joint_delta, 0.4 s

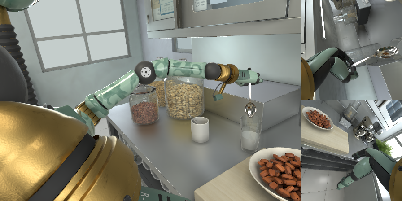R joints 147 69 84 111 101 98 -138, 346 -256 312, 0 0 -100, 100 0 0, 81, tips 13 -10 103, 18 89 104, 3 90 105. L joints 125 18 6 46 93 16 -165, 639 376 276, 42 75 -52, -91 36 -21, 1, tips 14 -27 90, 15 -46 92, 5 -36 59. Torso joints 757. Camera 341 -340 504, -10 93 -34, 99 7 -11

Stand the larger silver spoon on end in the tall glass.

R499499499499499499500500 L485501491490484483520499t500497499i500502499m500500500
